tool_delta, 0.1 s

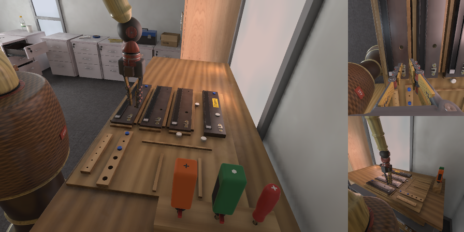R -143 395 688, 0 100 1, 99 0 -11, 22. Base. Camera 487, 3 55 83, 100 -6 0

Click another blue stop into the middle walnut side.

R439504500500499500500 B500500500
